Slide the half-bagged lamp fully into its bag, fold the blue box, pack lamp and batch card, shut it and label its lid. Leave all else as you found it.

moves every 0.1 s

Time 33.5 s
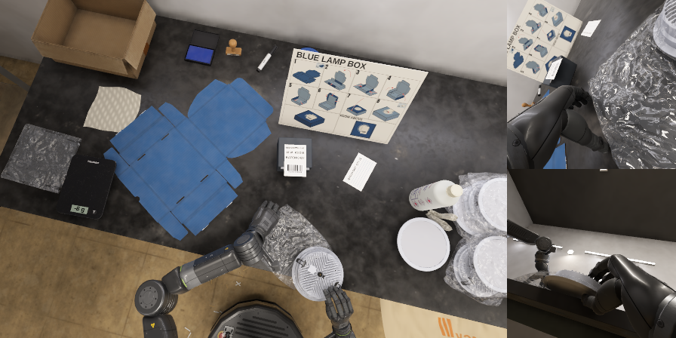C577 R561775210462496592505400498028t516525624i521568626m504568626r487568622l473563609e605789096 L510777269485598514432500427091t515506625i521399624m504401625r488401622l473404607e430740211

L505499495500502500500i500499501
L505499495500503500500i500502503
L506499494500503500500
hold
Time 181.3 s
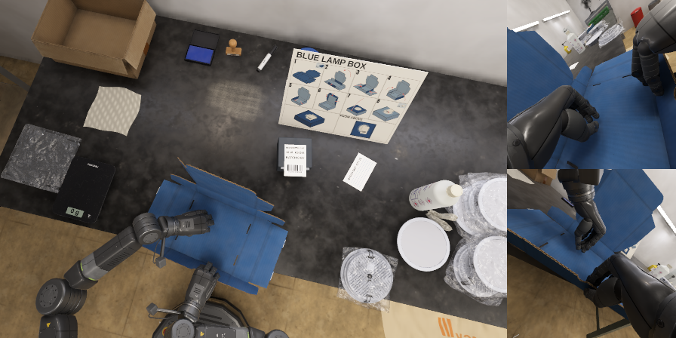C577 R460771228512595530533468589000t515537624i522551625m505551624r488550623l473549609e516765169 L459771262522597504404523484001t513466623i522449626m504450625r487449621l472448609e364735211

Lt501497501
Lt501496500
R502499497500499500500 L500499497500498500500t501495500
R505499492500497500500 L498499493500494500500t501495500
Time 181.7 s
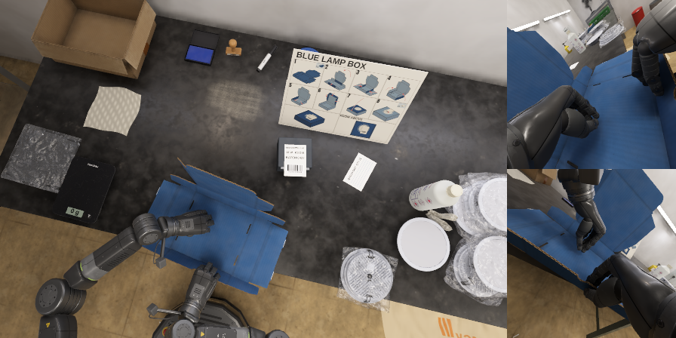C577 R460771227512595530532468589000t515537624i522551625m505551624r488550623l473549609e516765169 L459771262522597504404523483000t514461624i522449626m504450625r487449621l472448609e364735211

R508499488500495500500 L496499488500490500500
R509499486501494500500 L495498486500489500500i499502499
R509499486500494500500 L495498486500489500500t502490496i499507497m501503499
R509500486500494500500 L495498487500489500500t503483493i498511496m501505498
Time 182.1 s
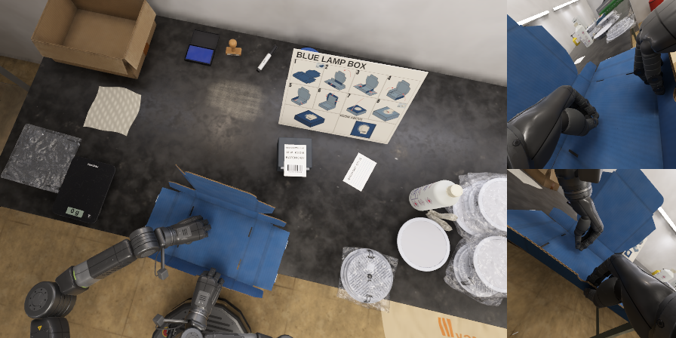C577 R464771222509595531525467591000t516538624i522551625m505551624r488549622l473549609e522765165 L457771257522597507408523469000t514458624i521450625m504450625r487449621l472448609e358734210

R509499487500494501500 L496498488500488500500t502488495i499507497m501503498
R509499487500494501500 L496498487500488500500t501499500i500503499m499500500
R508499489500496500500 L497503489500490500500t501499500m499500500
R505500493 L498512493t501498499i500501500m500500501
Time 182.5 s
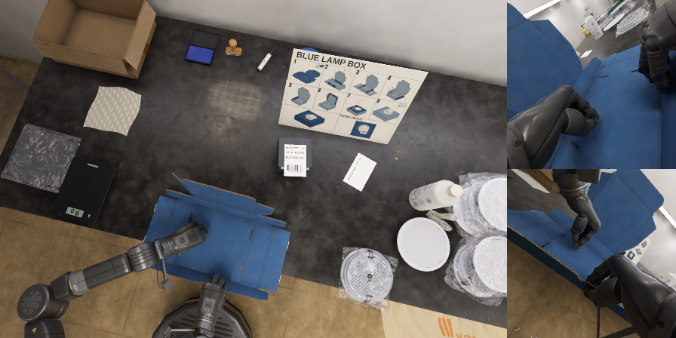C577 R467771218507594532519467593000t516538624i522551625m505551624r488549622l473549609e529766161 L456771253520597510413523456000t514460624i521451625m503451625r487449621l472448609e353734208

R501500497500499500500 L499518497m501500500e499505498
L500517499
L500512500
Rt502520492r501495497 L500510499t501495498i500502499m500501499
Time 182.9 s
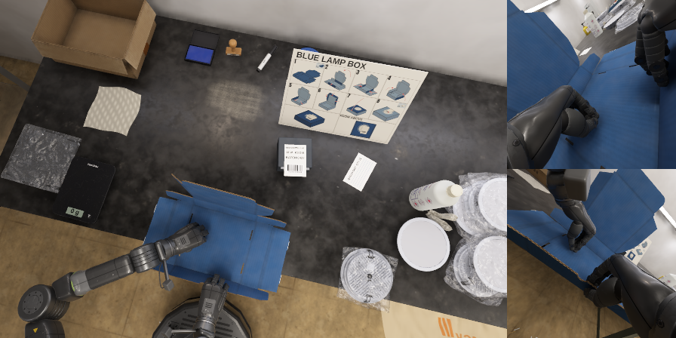C577 R467771218507594532518467593000t516538624i522551625m505551624r488549622l473549609e529766160 L456776253521597511414524455000t514459623i521450626m504450625r487449621l472448609e353736207

L500512499t502488495i500507497m500503498
Lt502482492i499511495m500505497
Li499509496
Lt502484493i499508496
Li499507496
Rt501516494i498490496r500497498 Lt502485493i499506497
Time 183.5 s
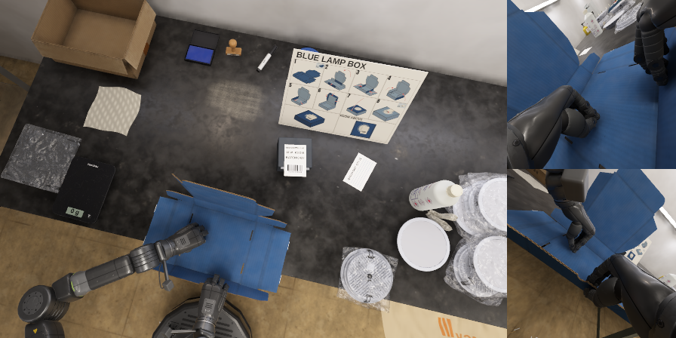C577 R467772218507594532518467593000t516538624i522551625m505551624r488549622l473549609e529766160 L455776252521597511414524456000t514456622i523452625m504451624r487449621l472448609e353736207

R500496499t500506498i499496499m500499500r500499499 Li498506496
R500495499t500499500i500501500m500501500r500501500 Li498507496
R501493498t500499500m500501500l500502500e500496505 Lt503485494
R501491497t500499500i501504501m500502500r500502500l500503500e500495506
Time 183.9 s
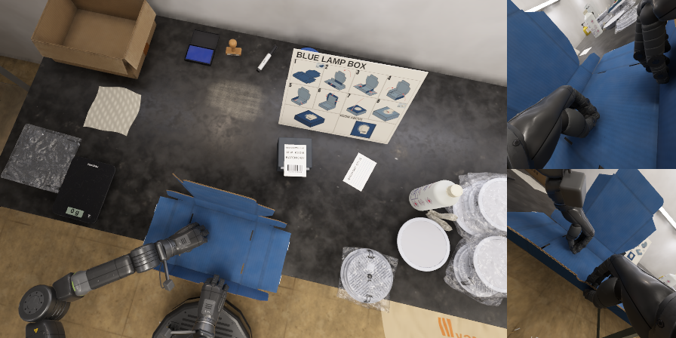C577 R467770217506594532518467593002t516535624i522552626m505552624r488550622l473550609e529765161 L456776253521597511414524456000t514454621i523451625m504451624r487449621l472448609e353737207

R501481493t500498500i501503500m500503500r500503500l500504500e498492509
R502470490499498500500t500495500i500507500m500507500r500506500l500505500
R512469489498492500500t500489500i500512500m500512501r501512500l499515500 Li497509496
R525478491496486499500t500483499i499516500m500515501r500516500l500516500 Lt503485495i497510496
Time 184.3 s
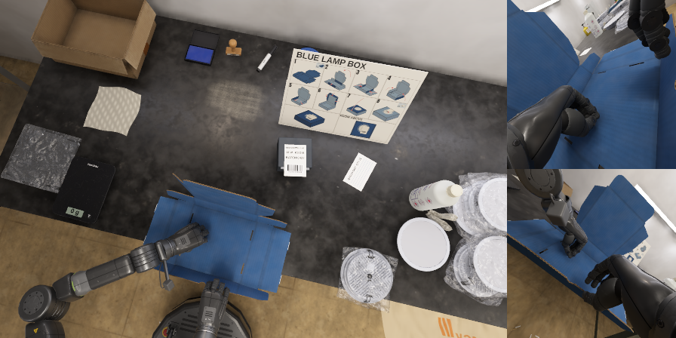C577 R469760214505595531512469594019t516528625i522562626m505561625r488559622l472561609e530762164 L456776253522597511414524456000t514454621i522450625m504451624r487449621l472448609e353737207

R535488493495482499500t500483500i499517500m500516501r500517500l500521500
R537492494495480500500i499514499m499513500r499518500l500514501
R537495495495480500500t500495500m499510500l500512500
R536496495495480500500
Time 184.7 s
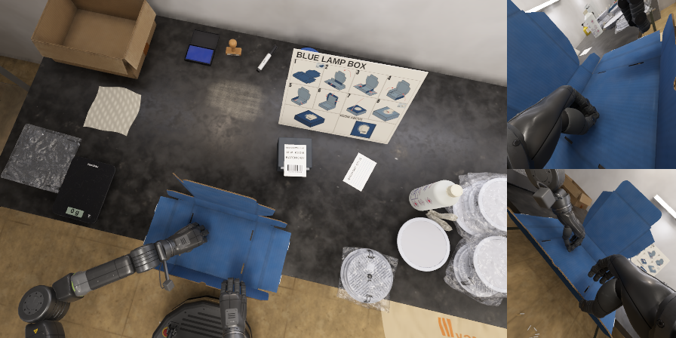C577 R483757211498597525486475596049t515514624i521578625m504577625r487579622l473579610e549755151 L456776253521597511414524456000t514452622i522449626m504450624r487449621l472448609e353737207

R536496496495480499500m500503500 Li498512495
R536495496495480500500e538468456
R536495495495480500500
R534495495495481500500 Lt504487494
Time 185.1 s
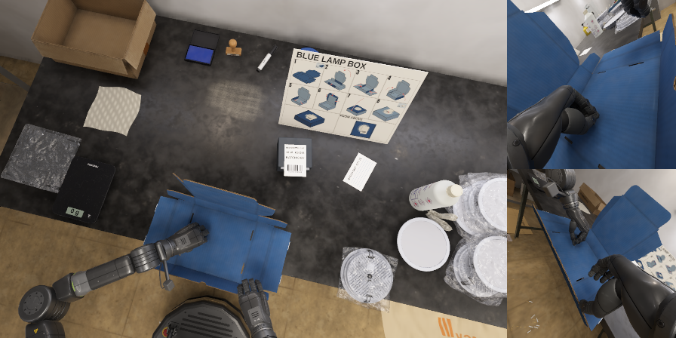C577 R497756209494598517460482590050t515514624i521579625m504579625r487580622l473581609e565743134 L456776253521597511414524456000t513452622i522449626m504450624r487449621l472448609e353737207

R522496497497487500500
hold
R500500500
hold
hold
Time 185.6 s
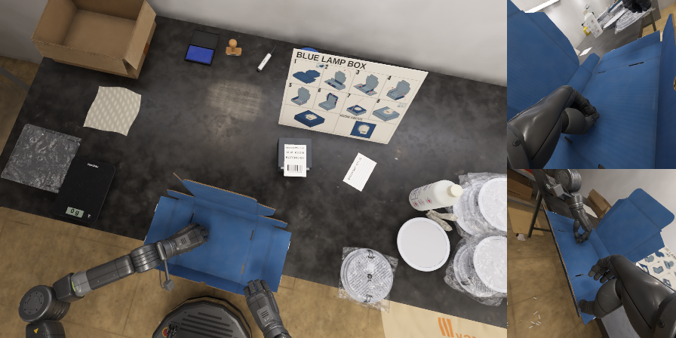C577 R501755209492599515453483587050t515514624i521579625m504579625r487580622l473581609e568739128 L456776253521597511414524456000t513452622i522449626m504450624r487449621l472448609e353737207

hold
hold
R499500501
R499500502
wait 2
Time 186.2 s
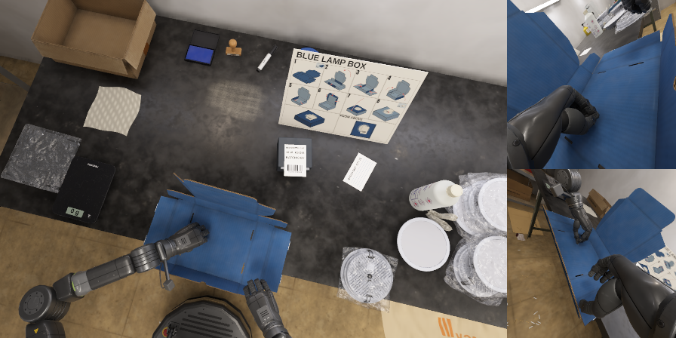C577 R501755209492599515453483587050t515514624i521579625m504579625r487580622l473581609e568739129 L456776253521597511414524456000t513452622i522449626m504450624r487449621l472448609e353737207

hold
R501518501
R502536502
R502542501
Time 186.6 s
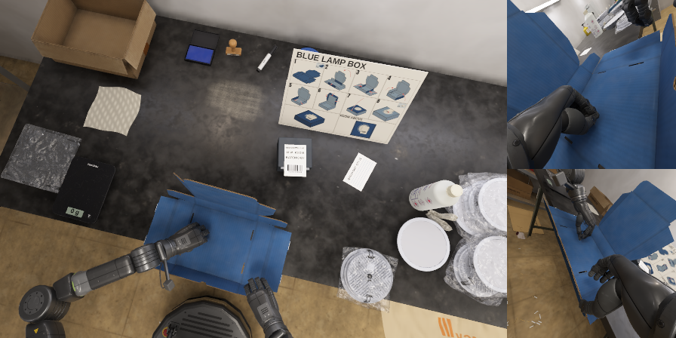C577 R502764209492599515453483587050t515514624i521579625m504579625r487580622l473581609e568741126 L456776253521597511414524456000t513452622i522449626m504450624r487449621l472448609e353737207

R501530502500499500500
R501509513502494501500
R502493526503488502500
R500483534504485502500
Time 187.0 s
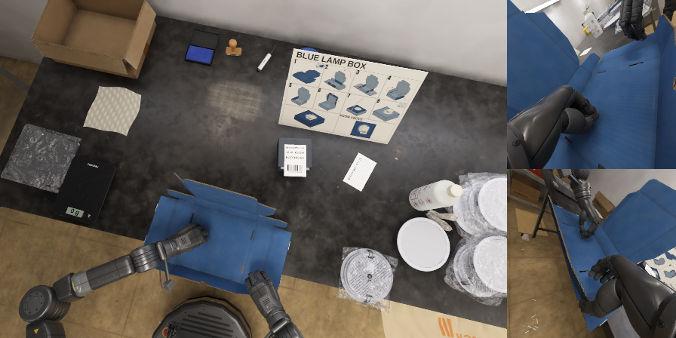C577 R502767216489598516445480581051t516514624i521579625m504579625r487580622l473581609e566744127 L456776253521597511414524456000t513452622i522449626m504450624r487449621l472448609e353737207

R495484535504483503500t499501500
R488486533504483503500
R483488531503483503500
R477490528503483503500
